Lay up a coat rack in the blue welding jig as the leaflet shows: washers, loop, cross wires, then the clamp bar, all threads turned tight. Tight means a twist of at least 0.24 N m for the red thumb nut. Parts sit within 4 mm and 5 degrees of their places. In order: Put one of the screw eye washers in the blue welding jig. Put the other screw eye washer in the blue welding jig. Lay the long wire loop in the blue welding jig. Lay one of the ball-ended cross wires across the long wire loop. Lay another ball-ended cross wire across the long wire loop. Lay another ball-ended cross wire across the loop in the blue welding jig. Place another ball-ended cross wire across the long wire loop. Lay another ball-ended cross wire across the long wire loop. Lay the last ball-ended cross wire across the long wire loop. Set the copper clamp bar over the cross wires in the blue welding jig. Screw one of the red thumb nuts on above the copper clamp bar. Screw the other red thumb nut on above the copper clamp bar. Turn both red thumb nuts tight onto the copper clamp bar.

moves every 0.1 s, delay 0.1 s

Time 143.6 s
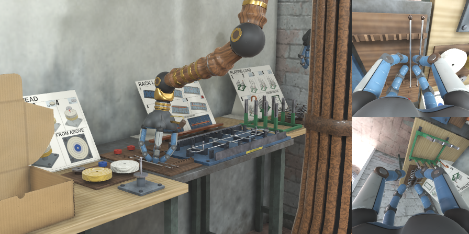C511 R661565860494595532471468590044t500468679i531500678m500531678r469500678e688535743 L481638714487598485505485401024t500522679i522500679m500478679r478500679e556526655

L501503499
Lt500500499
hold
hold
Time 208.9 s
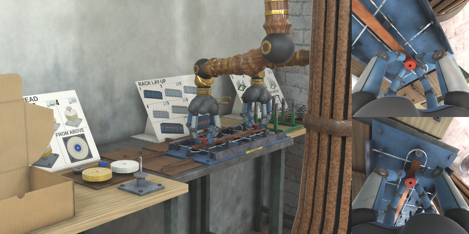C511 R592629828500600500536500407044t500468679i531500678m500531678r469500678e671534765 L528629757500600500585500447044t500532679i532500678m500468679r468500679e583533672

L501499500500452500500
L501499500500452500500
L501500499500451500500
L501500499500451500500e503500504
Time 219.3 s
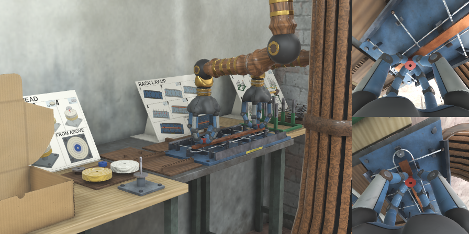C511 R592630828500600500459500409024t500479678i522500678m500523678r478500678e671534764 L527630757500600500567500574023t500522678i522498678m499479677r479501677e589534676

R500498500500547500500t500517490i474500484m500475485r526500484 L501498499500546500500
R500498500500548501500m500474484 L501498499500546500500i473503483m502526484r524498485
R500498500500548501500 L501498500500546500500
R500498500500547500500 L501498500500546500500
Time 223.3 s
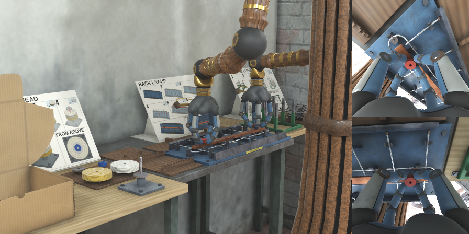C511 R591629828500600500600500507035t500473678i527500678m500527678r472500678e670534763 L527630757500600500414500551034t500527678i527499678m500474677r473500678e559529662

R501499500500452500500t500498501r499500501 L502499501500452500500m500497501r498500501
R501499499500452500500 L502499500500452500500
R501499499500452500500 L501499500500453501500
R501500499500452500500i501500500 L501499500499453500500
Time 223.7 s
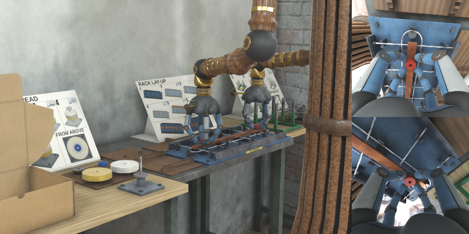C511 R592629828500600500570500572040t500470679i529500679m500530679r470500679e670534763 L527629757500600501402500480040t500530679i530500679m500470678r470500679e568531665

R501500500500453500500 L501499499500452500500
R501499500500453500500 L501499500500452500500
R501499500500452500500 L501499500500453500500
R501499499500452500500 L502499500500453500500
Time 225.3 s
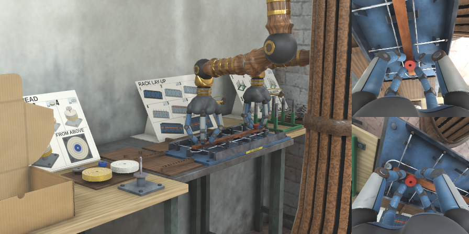C511 R592629828500600500416500445040t500470679i530500679m500530679r470500679e671534764 L527629757500600500600500498040t500530679i530500679m500470678r470500679e586533674

R501499500500453500500 L501499499500452500500
R501499499500453500500 L501499499500453500500
R501500499500452500500 L501499500500453500500
R501499499500452500500 L501499500500452500500
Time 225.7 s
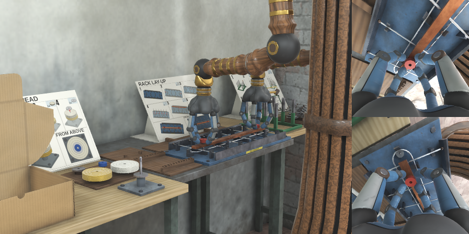C511 R592629828500600500474500403040t500470679i530500679m500530679r470500679e671534764 L528629757500600500576500565040t500530679i530500679m500470678r470500679e588534676

R501499500501452500500 L501500499500452500500
R501499499501455500500 L501500499500452501500
R501500499500471500500 L501499499500452501500
R501500499500489500500 L501499499501452500500e503501503
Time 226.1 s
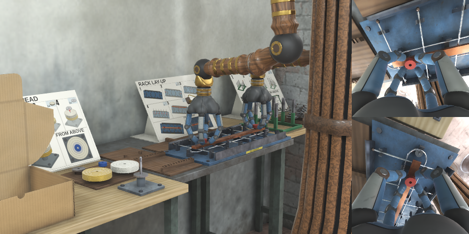C511 R592629828500600500541500409040t500470679i530500679m500530679r470500679e671534764 L528629757500600500512500599040t500530679i530500679m500470678r470500679e591534679

L501499500501467500500
hold
R500499500
L501500499500500500500
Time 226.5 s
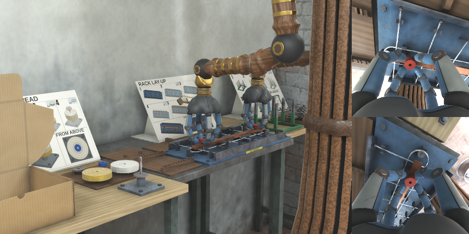C511 R592630828500600500545500411040t500470679i530500679m500530679r470500679e671534764 L528629757500600500474500596040t500530679i530500679m500470678r470500679e593534679

hold
R501499499t500502500i499500500m500499500r502500500 Lt500499500i498500500m500501500r501500500
R501499499500502500500t500505500i493500500m500496500r505500500 L500499499500502500500t500496500i495500500m500506500r505500500
R501499499500504500500t500505500i495500500 L500499499500504500500i495500500m500509500
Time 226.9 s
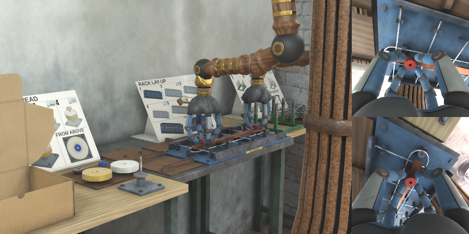C511 R592629828500600500544500410039t500471679i530500679m500529679r471500679e671534764 L528629757500600500474500596039t500529679i529500679m500470679r470500679e593534679

R501499499500509500500t500505500i495500500m500495500r505500500 L501499500500509500500t500496500i495500500m500504500r505500500
R501499499500516500500t500505500i495500500m500495500r505500500 L501499500500516500500t500496500i494500500m500505500r505500500
R501500499500527500500m500495500r505500500 L501499500500528500500t500496500i499500500m500501500r505500500
R501500500500539500500t500503498i496500498m500496498r504500498 L501499499500539500500t500498499i496500498m500504499r503500499
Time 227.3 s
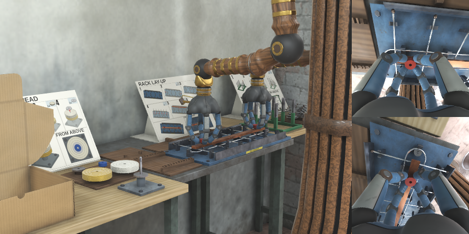C511 R592629827500600500526500403029t500477679i524500679m500525679r476500680e671534764 L527629757500600500493500600029t500525679i524499680m500476679r476500679e592534679

R501500500500545501500t500510494i486500492m499486492r515500492 L501500499500545500500t500492495i485501491m501514492r513500492
R501500499500547501500t500516491i477500486m499477486r523499486 L501500499500546500500t500485491i475501485m501524485r522499486
R501499499500547500500t500517490i475500485m499475485r525499484 L501499500500546500500t500482490i471501483m501527483r526499484
R501499500500546500500t500518489i474500484m500474484r527500483 L501498500500546500500i473501483r524498485
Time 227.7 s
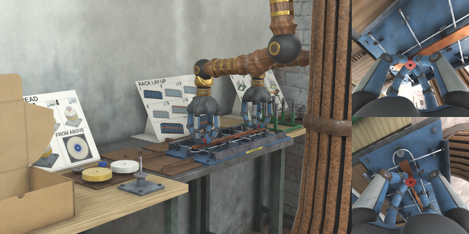C511 R592630827500600500459500409025t500478678i522500678m500523678r477500678e671534764 L527630757500600500557500582024t500522677i522499678m499479677r479501677e590534677

R501499500500546500500 L501498500500546500500i473501484
R501498500500546500500 L501498499500547500500
R500498500500546501500t500517490 L501498499500547500500
R500498500500547501500 L501498499500546500500
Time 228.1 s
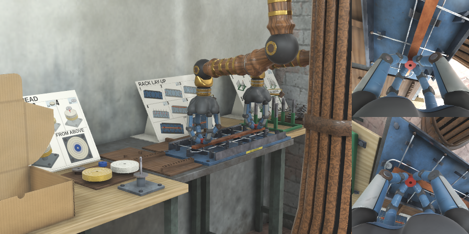C511 R592630827500600500410500456024t500479678i522501678m500523678r478500678e671534764 L527630757500600500597500525023t500522677i522499678m499479678r479501677e587534675

R500498500500547500500 L501498499500546500500
R500498500500546500500 L501498499500546500500
R500498500500546501500 L502498499500546500500
R501498500500546501500 L502498499500546500500
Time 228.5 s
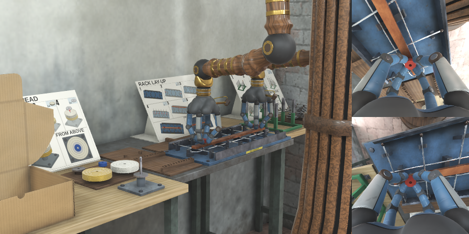C511 R592630827500600500403500526024t500479678i522501678m500523678r478500678e671534764 L527630757500600500590500456023t500522677i522499678m499479678r479500677e585534674

R501498500500546501500 L502498499500547500500e489499495
R501498501500547500500 L502498499500547500500
R500498501500547500500 L501498499500546500500
R501498501500546501500 L501498499500546501500
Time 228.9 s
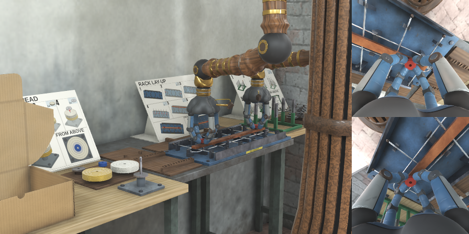C511 R592630827500600500444500583024t500479678i522501678m500522678r478499678e671534764 L527630757500600500540500408023t500522677i522499678m499479678r479500677e581533671

R501498501500546501500 L502498499500546501500
R501498501500546500500i475498485m501475485r526502484 L501498499500546500500
R501498500500546500500 L501498499499546500500
R501498500501547500500 L501498499500546500500
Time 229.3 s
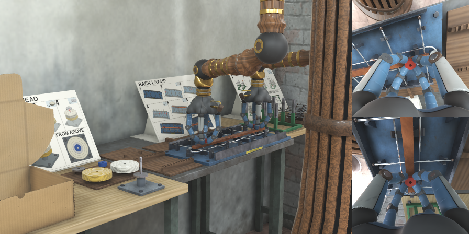C511 R592630827500600500510500599024t500478678i522500678m500522677r478500678e670534764 L527630757500600500471500404023t500522677i522499678m499479678r479500677e577533669

R501498500501547500500 L501498499500547500500
R501498501500546501500 L501498499500547501500i474503484m503526484r525498485
R501498501500546501500 L501498499500546501500
R501498500500546500500 L501498499500546500500e484498493
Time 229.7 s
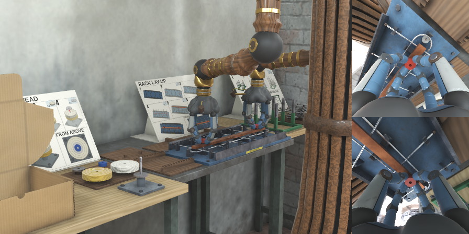C511 R591630827500600500573500569024t500478678i522500678m500522678r478500678e670534763 L527630757500600500415500447023t500522677i522499678m499479678r479500677e573532667

R501498500500546500500 L501498498500546500500
R501498500501547500500 L501498498500546500500
R502498500501547500500 L501498498500546500500
R502498500500544500500 L501498499500547500500
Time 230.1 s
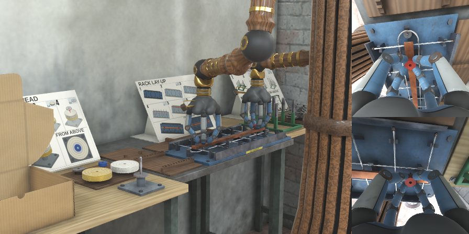C511 R591630827500600500600500505024t500479678i522500678m500523678r478500678e670534763 L528630757500600500401500514023t500522677i522500678m500479678r479500677e566531664

R502498500500528500500 L501498499500549500500
R501498500500510500500 L501498499500549500500
L500498499500532500500
L500497499501512500500
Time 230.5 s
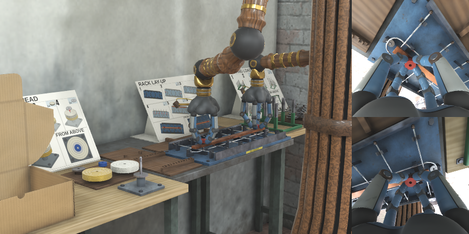C511 R591630827500600500596500470024t500479678i522500678m500523678r478500678e670534763 L528630757500600499434501575023t500522677i522500678m500479678r479500677e557529662

hold
hold
Rt500514492i479498488m501479488r522501487 L501497499500498501500t500487493i479501488m501521488r520498489
R502498500500498500500t500505497i492499496m501492496r509500496 L501497499500497501500t500495497i491501496m501508496r508499496
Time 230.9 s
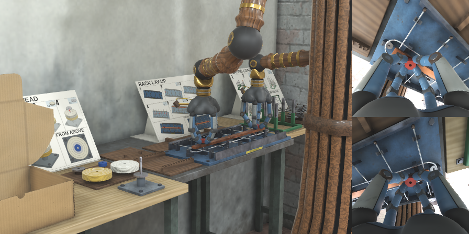C511 R591630827500600500596500471024t500479678i522500678m500523678r478500678e670534763 L528630757500600500438500578023t500522677i522500678m500479678r479500677e555529661

R502498500500497500500t500499500i501500500m500501500r499500500 L501497499500496500500t500501500i501500500m500499500r499500500
R501498500500494500500t500499500 L501498499500494500500t500501500m500499500
R501498500500486500500t500499500i502500500m501502500r499501500 L500498499500486500500t500501500i501500500m500499500r499500500
R502499499500477500500t500498499i502500499m501502499r499501499 L501498499500477500500t500502499i502500499m500498499r499500499
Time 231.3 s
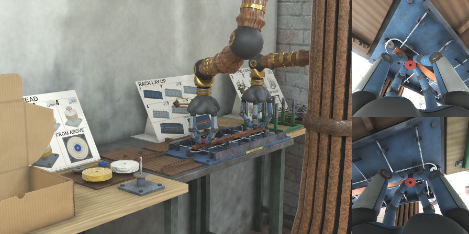C511 R591630828500600500598500479029t500477678i523501678m499525678r475499679e670534763 L527630757500600500432500573028t500524678i524500679m500477678r476500678e556529661

R502499499500466500500t500495500i505500500m501504500r496501499 L501499500500465500500t500504499i505500499m500495499r496501499
R502500499500457500500i505500501m500504501r495500500 L501499500500456500500t500506500i505500500m500494500r495501500
R501500500500453500500t500496501 L501499500500453500500t500505501i505500501m500495501r494501500
R501500500500452500500i503499501m500502501 L502499500500453500500t500502501r496500501
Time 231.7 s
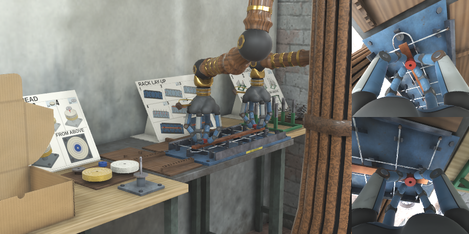C511 R592630827500600500594500533037t500472678i528501678m500528678r472500678e670534763 L527629757500600501403500525038t500529678i528500678m500472678r472500678e563530663

R501499499500452500500 L502499500499452500500t500500501r499500501
R501499499500452500500t500499500 L501499500499452500500
R501499500500453500500i501500500m500501500 L501499499500453500500
R501499500500453500500 L501499500500453500500
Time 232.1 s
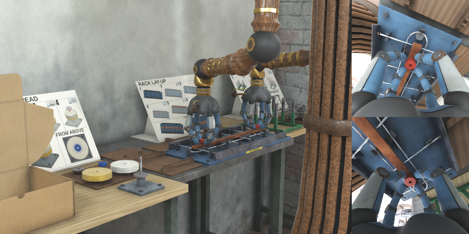C511 R591629827500600500548500588039t500471678i530500679m500529679r470500679e670534764 L527629757500600500411500454040t500530679i530500679m500470678r470500679e571532666

R501499499500452500500 L501499500500452500500
R501500499500452500500 L501500500500452500500
R501500500500452500500 L501500499500453500500
R501499500500453500500 L501499499499453500500
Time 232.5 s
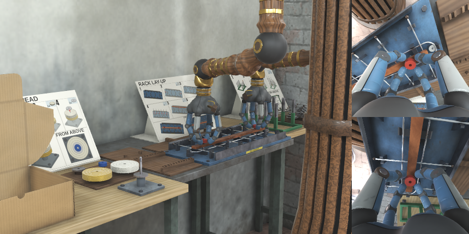C511 R592630827500600500477500597040t500470678i530500679m500530679r470500679e670534764 L527630757500600501464501407040t500530679i530500679m500470678r470500679e576533668

R501499500500453500500 L501499500499452500500
R501499499500452500500 L501499500500452500500
R501499499500452500500 L501499499500453500500
R501499499500452500500 L501499499500453500500e504500504
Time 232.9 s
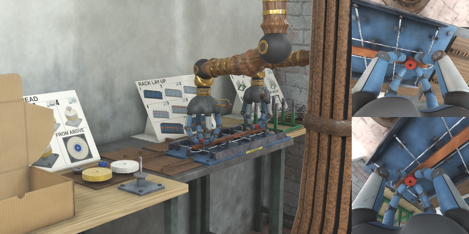C511 R591629828500600500418500557040t500470678i530500679m500530679r470500679e671534764 L527629757500600500536500407040t500530679i530500679m500470678r470500679e581533671

R501500500500452500500 L501499500500452500500
R501500500500453500500 L501500500500452500500
R501499500501453500500 L501500499500452500500
R501499499501452500500 L501499499500453500500
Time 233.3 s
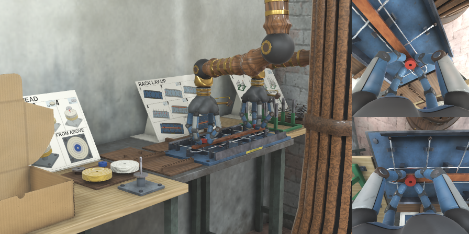C511 R592630828500600500401500488040t500470678i530500679m500530679r470500679e670534764 L527630757500600500589500454040t500530679i530500679m500470678r470500679e583533673

R501499499500452500500 L501499499500453501500
R501499499500453500500 L501499499500452501500
R501499500500453500500 L501499500500452500500
R501500499500452500500 L501499500501453500500
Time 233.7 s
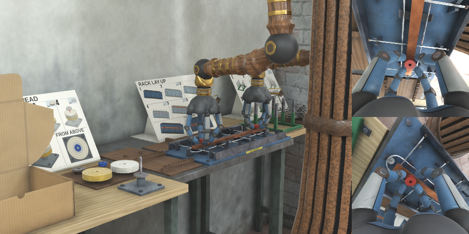C511 R592629827500600500434500425040t500470678i530500679m500530679r470500679e671534764 L528629757500600500597500525040t500530679i530500679m500470678r470500679e587534675

R501500499501452500500 L501499500500453500500
R501499499501452500500 L501499499500452500500
R501499500500452500500 L501499499500452500500
R501499500500453500500 L501500499500453500500
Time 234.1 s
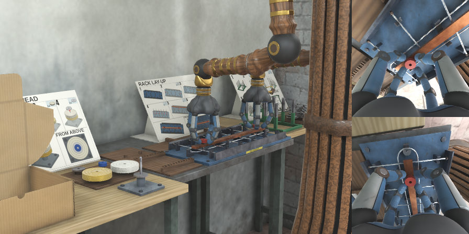C511 R592629827500600500502500400040t500470678i530500679m500530679r470500679e671534764 L527629757500600500555500583040t500530679i530500679m500470678r470500679e589534677

R501499499500462500500 L501499500500452501500
R501499499500480500500 L501499500500451501500
L501499499500458500500
L501499499500478500500
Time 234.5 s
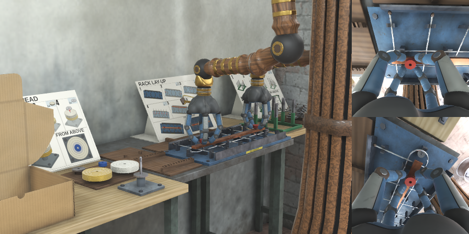C511 R592629827500600500545500411040t500470678i530500679m500530679r470500679e671534764 L528629757500600500486500599040t500530679i530500679m500470678r470500679e592534679

L501499500500494500500
hold
hold
R500500500500502500500t500503500i496500500m500496500r504500500 L500500499500502500500t500496500i496500500m500503500r505500500
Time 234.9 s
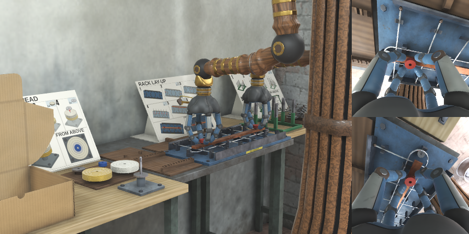C511 R592629827500600500545500410040t500470678i530500679m500530679r470500679e671534764 L528629757500600500474500597040t500530679i530500679m500470678r470500679e593534680

R500500500500505500500t500509500i495500500m500495500 L500500499501505501500t500495500m500504500
R501499499500511500500t500504500m500495500r505500500 L501499499501511501500t500495500i495500500r505500500
R501499499501518501500t500504500i495500500m500495500r505500500 L501499499500518500500t500495500i495500500m500504500r506500500
R501499499501530501500t500499500i495500500m500495500r505500500 L501499500500530500500t500495500i495500500m500504500
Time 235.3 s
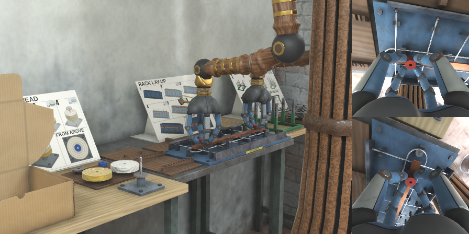C511 R592629828500600500533500406031t500476679i526500679m500526679r474500679e671534764 L527629757500600500486500599032t500525679i526500679m500474678r475500679e593534679

R501499499500542500500t500501500i498500499m500497499r502500499 L501500499500540500500t500501500i496500500m500504500
R501500500499547500500t500508496i488500493m500487493r512500493 L501500499500545500500t500498499i497500499m500502499r505500498
R501500500500548500500t500516491i478500486m500478486r522500486 L501500499500546500500t500490495i486501493m500512494r515499492
R500499500500548500500t500518489i474501484m499473483r527499483 L501500499500546500500t500483491i478501487m500520488r523499486
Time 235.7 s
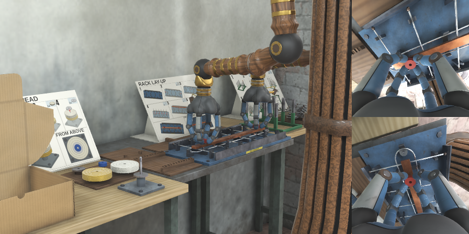C511 R592630827500600500471500404025t500478678i522499677m501522678r478501678e671534764 L527629757500600500545500589027t500524679i523499679m500477678r477501680e591534678

R500498500500548500500t500517490r525499485 L501499499500545500500t500481490i474501484m500523486r526499484e490500495
R501498500500548500500 L501499499500545500500t500483490
R501498500500548500500 L501498499500546500500t500482490i474502484m501523486r526499484
R501498500500548501500 L501498499500546500500
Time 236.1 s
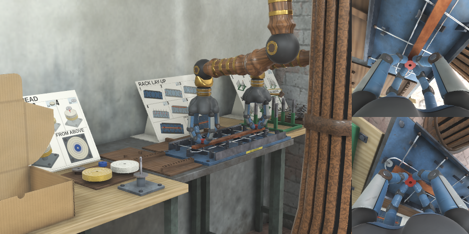C511 R592630827500600500415500448023t500479677i522499677m501522678r479501677e671534764 L527630757500600500592500540023t500521678i522499678m500478677r479500678e588534675

R501498500500547501500 L501498499500545501500
R501498500500547500500 L501498499500545501500
R501498500500548500500 L501498500500546500500
R501498500500548500500 L501498500499546500500
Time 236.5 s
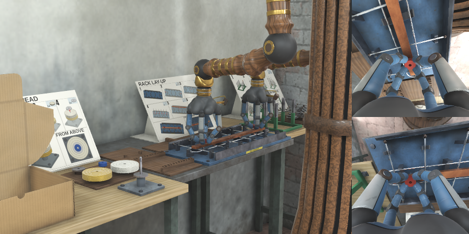C511 R592630827500600500402500518023t500479677i522499677m501522678r479501677e671534764 L527630757500600500596500471023t500521678i522499678m500478677r479500678e585533673

R501498500500548500500 L501498499500546500500
R501498500500548501500 L501498499500546500500
R501498500500548501500 L501498500500541500500t500483490i474503484
R501498500500548500500 L501498499500534500500
